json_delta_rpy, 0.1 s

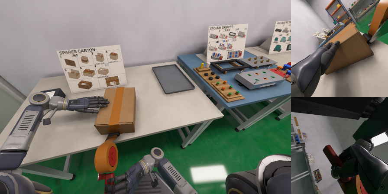R 125 133 783, -16 98 -12, -64 -1 77, 13, tips 27 33 124, 20 64 126, 4 58 124, -12 58 120, -28 56 109. L 466 272 816, 11 -38 -92, -17 90 -39, 30, tips 56 -104 74, 27 -144 96, 4 -154 101, -18 -145 98, -40 -123 85. Base. Head -3 47. Camera 110 -4 1320, 68 -4 -73, -5 -100 0

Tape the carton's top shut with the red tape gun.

{"right": {"position": {"x": -6.4, "y": 0.2, "z": 14.2}, "rotation": {"roll": 0.0, "pitch": 1.2, "yaw": 0.0}, "grip": 0.00, "thumb": {"thumb_x": -1.2, "thumb_y": 0.2, "thumb_z": -0.2}}, "left": {"grip": 0.16}}
